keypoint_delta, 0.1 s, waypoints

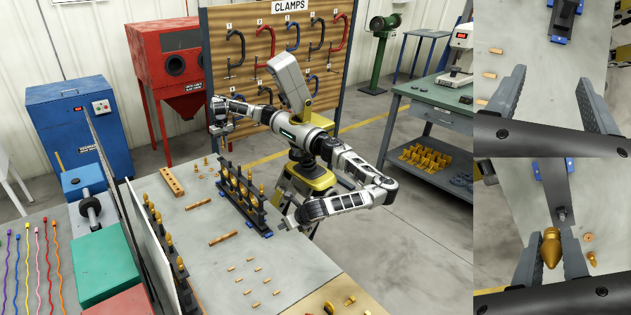R -103 758 1314, 0 100 0, -86 0 -51, 19. L 156 813 813, -31 79 53, 86 0 51, 55. Base. Camera 1019, -2 53 85, 100 4 0

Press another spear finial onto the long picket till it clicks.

R512488475485499490518499509 L500499500500501500500501499 B500500500
